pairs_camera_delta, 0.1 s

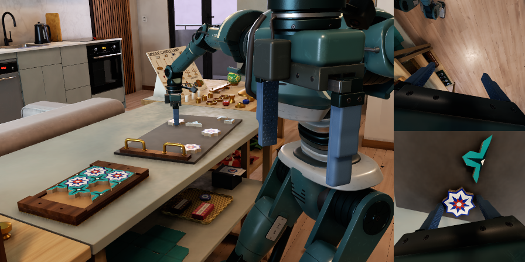R -89 -49 1724, 3 96 29, 9 29 -95, 78. L 104 20 406, 3 96 29, 36 26 -89, 110. Base. Camera 479, -3 -96 -29

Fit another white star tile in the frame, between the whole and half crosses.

R: position x=+0 y=+0 z=+0 rotation rx=+0.0 ry=-0.2 rz=-0.1 | L: position x=+0 y=+0 z=+0 | base forward=+0 left=+0 turn_left=+0.0
